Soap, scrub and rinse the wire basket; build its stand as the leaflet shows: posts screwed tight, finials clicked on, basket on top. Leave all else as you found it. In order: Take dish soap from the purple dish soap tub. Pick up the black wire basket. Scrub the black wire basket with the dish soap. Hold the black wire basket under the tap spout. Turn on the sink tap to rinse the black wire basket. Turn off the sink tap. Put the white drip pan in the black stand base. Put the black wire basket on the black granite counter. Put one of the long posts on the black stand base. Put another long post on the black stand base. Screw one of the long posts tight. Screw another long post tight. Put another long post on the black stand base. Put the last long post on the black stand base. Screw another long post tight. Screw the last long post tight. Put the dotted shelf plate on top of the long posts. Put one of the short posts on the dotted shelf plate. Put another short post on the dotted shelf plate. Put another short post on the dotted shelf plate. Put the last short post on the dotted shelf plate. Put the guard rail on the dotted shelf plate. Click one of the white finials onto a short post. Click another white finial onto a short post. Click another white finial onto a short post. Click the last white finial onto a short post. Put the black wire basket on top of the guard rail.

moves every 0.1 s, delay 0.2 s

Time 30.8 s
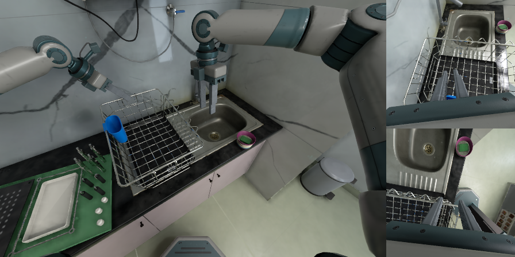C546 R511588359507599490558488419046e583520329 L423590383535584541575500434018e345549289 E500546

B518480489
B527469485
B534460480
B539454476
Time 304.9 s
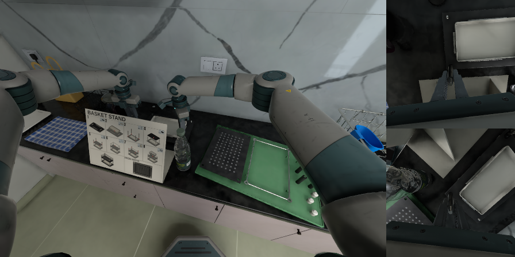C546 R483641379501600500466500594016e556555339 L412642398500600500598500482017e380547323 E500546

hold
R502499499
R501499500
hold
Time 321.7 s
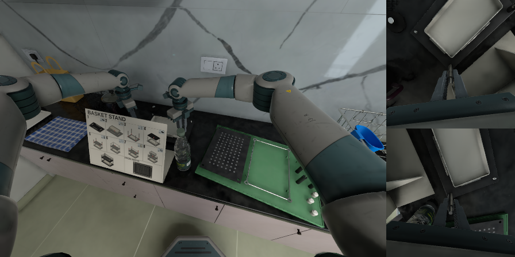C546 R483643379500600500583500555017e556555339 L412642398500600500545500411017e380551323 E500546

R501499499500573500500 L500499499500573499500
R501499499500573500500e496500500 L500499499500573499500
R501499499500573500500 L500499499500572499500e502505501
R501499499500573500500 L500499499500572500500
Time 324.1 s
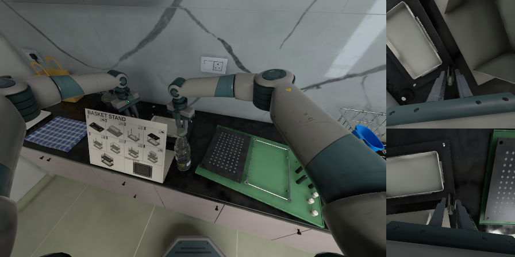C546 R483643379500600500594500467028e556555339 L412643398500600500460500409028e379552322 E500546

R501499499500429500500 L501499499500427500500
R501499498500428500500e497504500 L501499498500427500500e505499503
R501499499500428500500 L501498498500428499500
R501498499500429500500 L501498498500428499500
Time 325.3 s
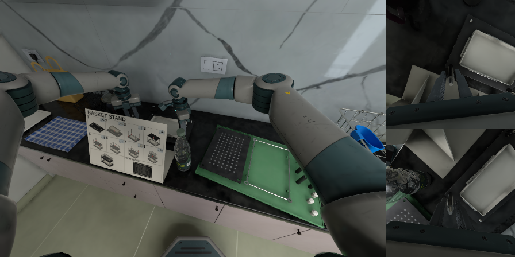C546 R483643379500600500450500586028e556557339 L412643398500600500588500548028e380548323 E500546

R501499499500428500500 L502499499500427500500
R501499499500428500500e497503500 L501499498500427500500e507497505
R501499499500429500500 L501499498500427500500
R501499499500429500500 L501498499500427500500e508494504
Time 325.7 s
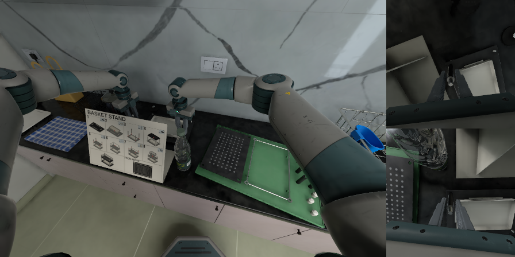C546 R483643379500600500403500522028e556558339 L412643398500600500525500597028e381545323 E500546

R501498498500429500500 L501498499500427500500
R501499498500432500500e497502500 L501498499500431500500
R502499499500451500500 L501498499500450500500
R501499499500473500500
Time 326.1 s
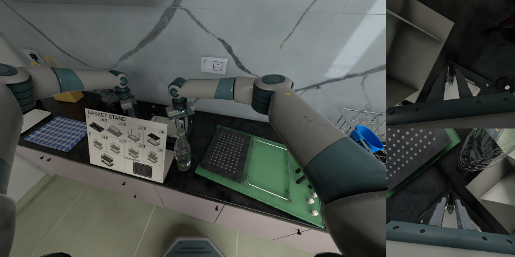C546 R483643379501600500416501445028e556558339 L412643398500600500446500584028e382543324 E500546

R501499499
hold
hold
hold
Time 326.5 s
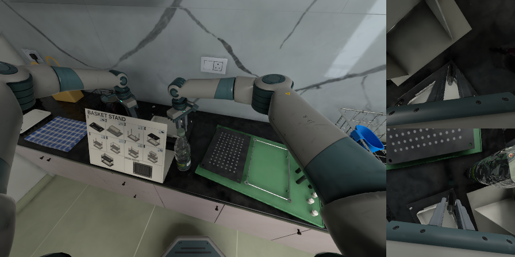C546 R483643379501600500432501427027e556558339 L412643398500600500427500569028e383542324 E500546

R501499499500523501472 L501499498500523500472e504504503
R501499499500545501500 L501499498501546500500
R501499499500563501500 L500499498501564500500
R501499499500569500500e497500500 L500499498500571500500e499510500
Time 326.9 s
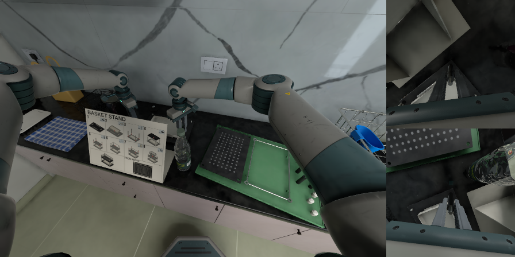C546 R483643379500600500419500442017e556558339 L412643398500600500442500582017e382543324 E500546

R501499499501571500500 L500499498500572500500
R501499499501572500500 L500499498500573500500
R501499499501572500500e497500500 L501499498501573500500e500509501
R501499499500572500500 L501499499501573500500
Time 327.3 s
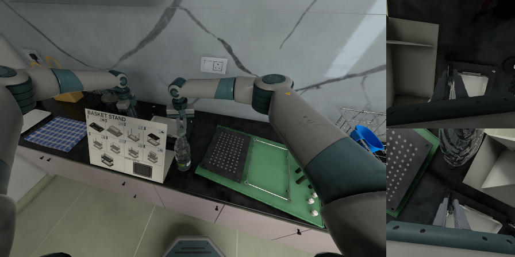C546 R483643379500600500401500517017e556558339 L412643398500600500519500598017e381545323 E500546

R501499499500571500500 L501499499501573500500
R501499499500571500500e496498500 L500499499501572500500e501510502
R501499499501571500500 L500499499501573500500
R501499499501572500500 L500499499501573500500e501508501
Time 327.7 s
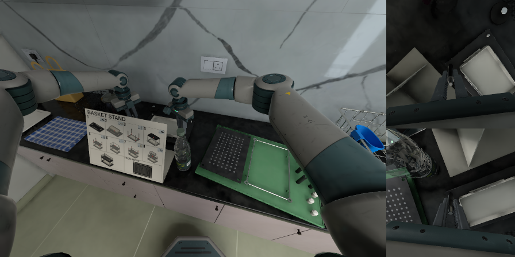C546 R483643379500600500445500583017e556557339 L412643398500600500585500552017e380547323 E500546

R501499499500572500500 L500499499501573500500
R501499499500572500500 L500499498501573500500e501506501
R501499499500571500500e496499500 L501499498501573500500
R501499499500571500500 L501499498501573500500
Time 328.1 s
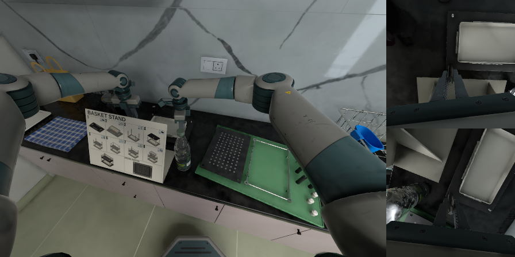C546 R483643379500600500533500594017e556557339 L412643398500600500593500462017e380549323 E500546

R501499499500571500500 L501499499501572500500
R501499499500572500500e496500500 L500499499501572500500
R501499499500572500500 L500499499501573500500
R501498499500572500500 L500499498501573500500e501507502
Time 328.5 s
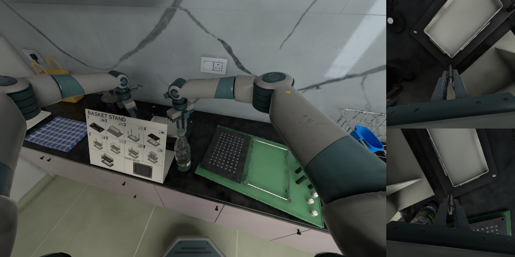C546 R483644379500600500586500551017e556556339 L412643398500600500545500411017e379551323 E500546

R501498499500572500500 L500499498500573500500
R501499499500572500500e496498500 L500499498500573500500e504504503
R501499499500572500500 L500499498500573500500
R501499499500572500500 L501499498500574500500
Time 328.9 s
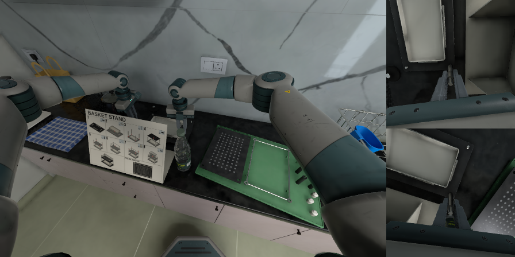C546 R483644379500600500596500472017e556556339 L412643398500600500465500406017e379553322 E500546

R501499498500572500500e496500500 L502499498500574500500e504506503
R501499498500572500500 L501499497500574500500
R500499498500573500500e495498500 L501499498500574500500
R501499499500569500500 L500499498500570500500
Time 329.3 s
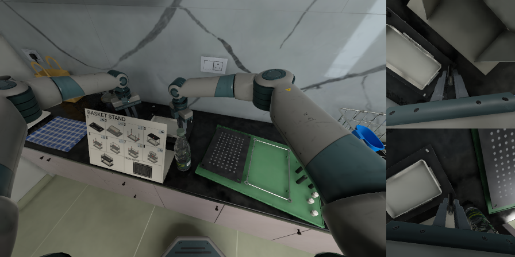C546 R483643379500600500547500411017e555554339 L412643398500600500407500463017e378553322 E500546

R501499499500550500500 L500499499500551500500
R501499499500528500500
hold
R501499499
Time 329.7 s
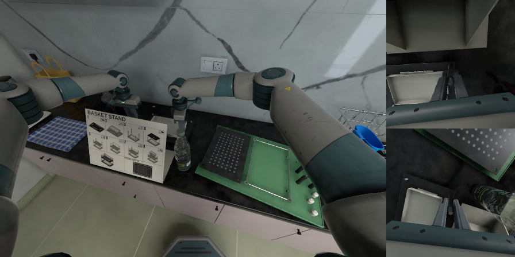C546 R483643379500600500487500401017e555553339 L412643398500600500403500524017e378555322 E500546

hold
hold
R501499499500501500517 L500499498501501500517
hold
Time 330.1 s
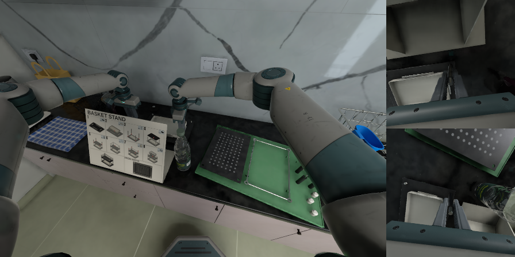C546 R483643379500600500484500401017e555553339 L412643398500600500404500527017e378555322 E500546

hold
L502498499500500500500
hold
hold
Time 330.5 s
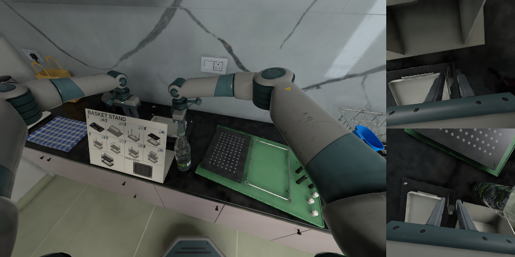C546 R483643379500600500483500401034e555553339 L412643398500600500404500528034e378555321 E500546

R501491499 L502490499e504494503
R501477499 L501475499
R501459499501499500500e502475499 L501457499500497500500
R501444498500497500500e502467498 L501443498500491500500
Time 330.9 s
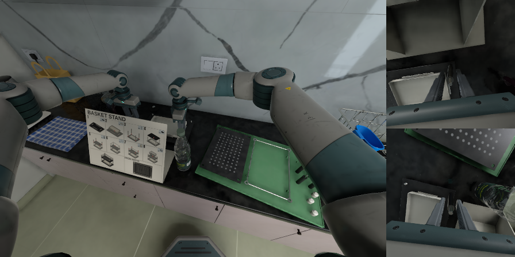C546 R483641379500600500483500401034e556552339 L412640398500600500404500527034e378552321 E500546

R506440497500492500500 L501442497500485500500
R516447498500486500500 L501450497500480500500
R531461499500481500500 L501462498500477500500
R545475500500478500500 L503470499500475500500
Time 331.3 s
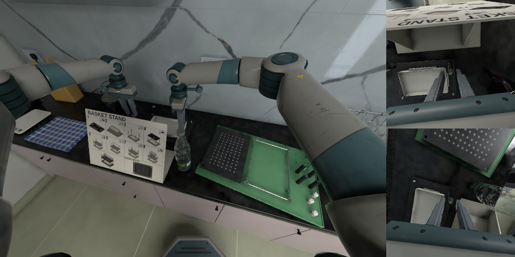C546 R484624379500600500491500400034e559541339 L412623398500600500401500514034e377544320 E500546

R554484500499477500500e545493495 L506476499499475500500
R559489499499476500500e548494493 L509480498499475500500
R559490499499476500500 L512484496500475500500
R559491499500476499500 L514489495500475500500e509493506
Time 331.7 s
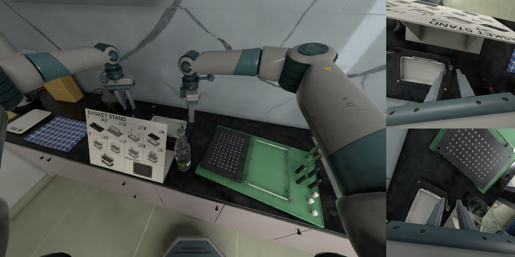C546 R500616379500600500516500401034e574537337 L413615398500600500401500486034e377540320 E500546

R559490499500477499500 L518493495500475500500e510494506
R559490499500477499500 L521497495500475500500e512494507
R560490500500477500500 L524499495500475500500
R560491499500476500500 L525500495500474500500
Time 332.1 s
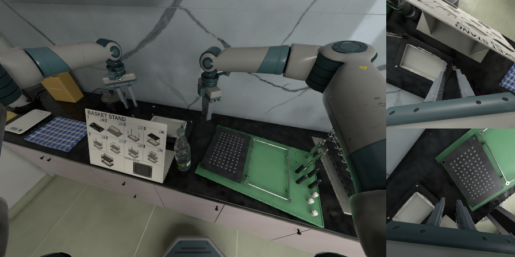C546 R519614379500600501542500409034e590535333 L418612397500600500409500458034e378537321 E500546

R560491499499476500500 L524500495500474500500
R559491499499476500500 L524501494500475500500
R558491499499477499500e536500481 L524501494500475500500
R558491499500477499500e535499480 L524502494500475500500
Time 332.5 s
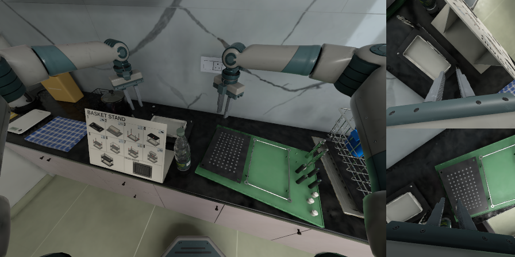C546 R538611380500600500565501424034e605536326 L426612395500600500425500434034e381536322 E500546

R558490499500477499500 L524501495500475500500
R559490500500476500500 L524501495500475500500
R559490500500476500500 L524501495500475500500e515499508
R559491500500477500500 L524501494500474500500e515496507
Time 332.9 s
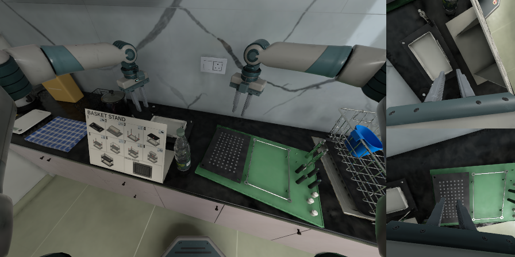C546 R557608380500600500583500444034e617536319 L434614394500600500447500415034e384535324 E500546

R553491499500479499500 L523501494500474499500
R544492499500482499500 L524501494500475499500
R530494499500477499500 L523502494500475499500
R516496499500465499500e504500496 L523502494500475500500
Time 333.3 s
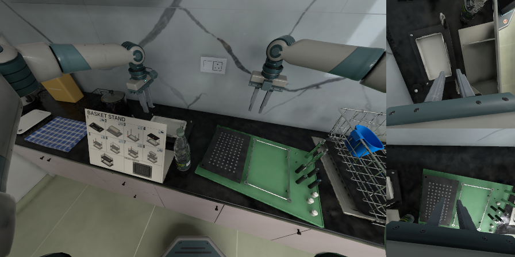C546 R575605380500600500594500466034e627537311 L441614393500600500474500403034e388534326 E500546

R506498499500453499500 L523502494500475500500
R501499499500446499500 L523502495500475500500e518498508
R500499499500443500500 L523501495500475500500e518496507
R500499498500442500500 L523501495500475500500
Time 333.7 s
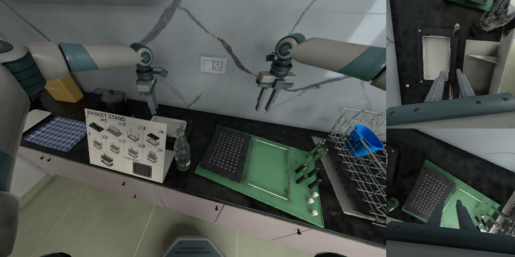C546 R579604380500600500599500511034e628537310 L449615391500600500503500400034e392533328 E500546

R500499498500442500500 L523501494500475500500
R499499499500442500500e497503503 L523501494500475499500
R498499499500452500500 L523501494500474499500
R498499499500469500500 L522501495500474499500
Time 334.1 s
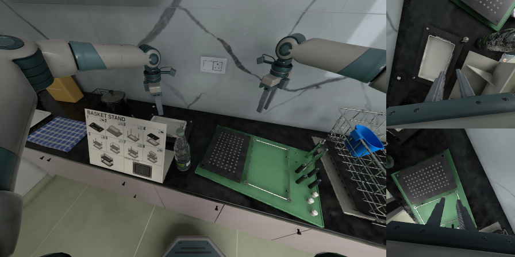C546 R579605380500600500572500570034e629538310 L457616390500600500531501405034e397532330 E500546

L519501495500479500500
L512500497500487500500
hold
hold
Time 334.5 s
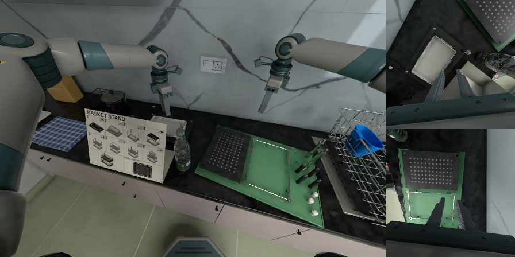C546 R579605380500600500550500587034e628538310 L464616388500600500554500416034e402531332 E500546

hold
hold
hold
hold
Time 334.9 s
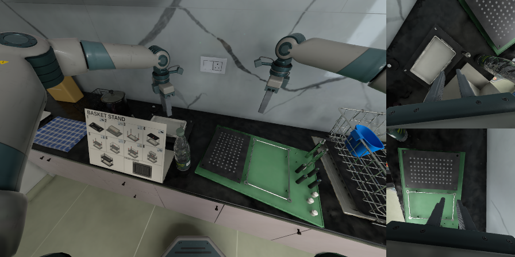C546 R579605380500600500550500587034e629538310 L464616388500600500555500416034e402531332 E500546

R498499498 L497499499
hold
hold
hold
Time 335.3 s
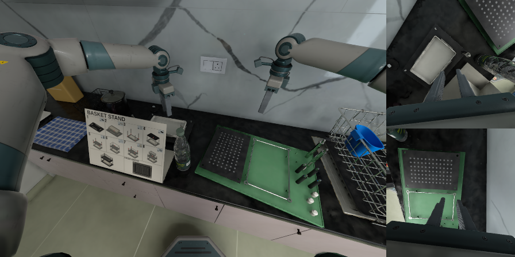C546 R579605380500600500550500586034e628538310 L464616389500600500555500416034e402531332 E500546

hold
hold
L507500497500492500500e509499503
L515501496500484500500e515499505
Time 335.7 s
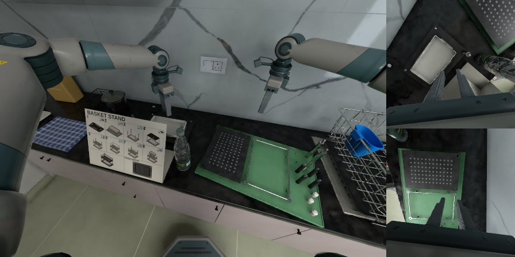C546 R579605380500600500550500586034e628538310 L463616389500600500555500416034e402531332 E500546

L521501495500477500500e520497506
L522502494500475500500e520498506
L523501494500475500500e521499506
L523501494500475499500e519499505
